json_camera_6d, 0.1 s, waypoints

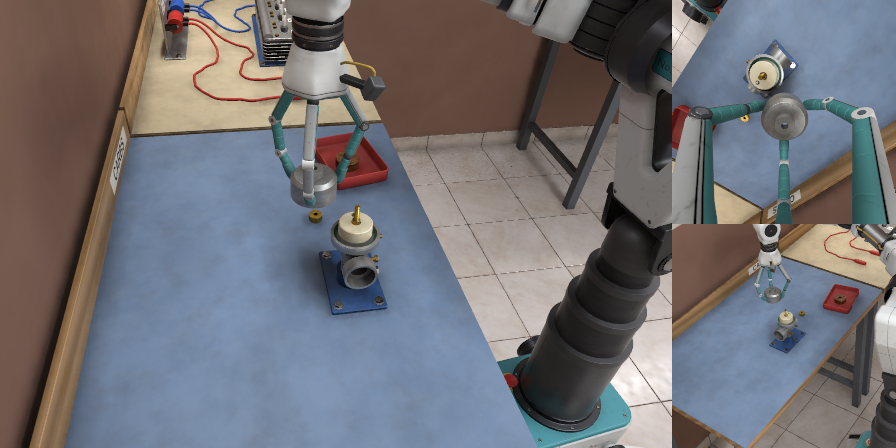R -31 -60 744, -5 76 65, -91 24 -35, 61, tips 0 -36 199, 33 19 199, -32 18 199. Camera 647, 4 -75 -66
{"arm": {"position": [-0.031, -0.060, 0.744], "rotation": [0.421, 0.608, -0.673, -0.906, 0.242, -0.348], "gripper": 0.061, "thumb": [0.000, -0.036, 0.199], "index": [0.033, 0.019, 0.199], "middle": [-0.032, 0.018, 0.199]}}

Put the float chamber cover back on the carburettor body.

{"arm": {"position": [0.032, -0.057, 0.748], "rotation": [0.384, 0.613, -0.690, -0.923, 0.226, -0.312], "gripper": 0.047, "thumb": [0.000, -0.026, 0.197], "index": [0.019, 0.010, 0.196], "middle": [-0.018, 0.010, 0.196]}}
